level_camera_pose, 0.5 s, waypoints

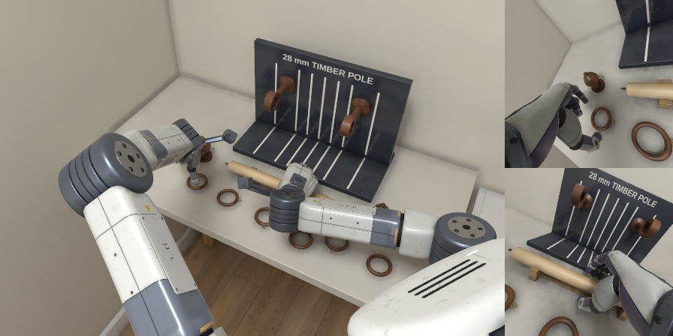R 70 831 756, -10 88 46, 46 -37 81, 50, tips 15 14 124, 21 79 125, 4 79 126, -12 80 122, -27 82 109. L -162 816 804, 1 100 1, 22 1 -98, 43, tips 15 -7 119, 15 -86 120, 6 -43 74, -10 -40 66, -22 -39 59. Base. Camera 866, -1 71 70, 100 2 0
R518708439490588546546463581050t500500500i500500500m500500500r500500500l500500500 L460704451501600501522501402043t500500500i500500500m500500500r500500500l500500500 B500500500

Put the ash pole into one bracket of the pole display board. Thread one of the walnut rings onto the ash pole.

R517708439490588546545463581050t500500499m500500499 L460712451500600500527500404044r500500501
